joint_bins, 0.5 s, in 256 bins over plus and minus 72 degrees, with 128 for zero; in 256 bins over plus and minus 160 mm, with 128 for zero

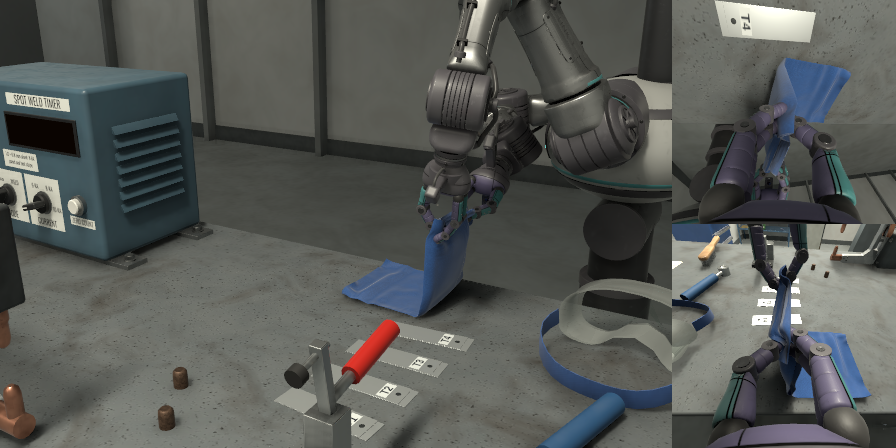R joints 82 -21 86 99 -151 -38 142, 145 291 973, 3 93 -36, 99 2 13, 0, tips 0 -4 97, 8 3 99, -8 3 98. L joints 155 6 -76 126 44 -58 79, 145 383 977, 18 -16 -97, 98 9 17, 0, tips 0 3 97, 8 -3 98, -8 -3 98. Torso joints 289. Camera -191 1132 1272, 51 -79 -33, -84 -54 -2

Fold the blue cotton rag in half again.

122 128 128 129 124 126 126 0 128 128 128 128 128 128 128 128 128 129 130 127 130 128 131 125 0 128 128 128 128 128 128 128 128 128 128
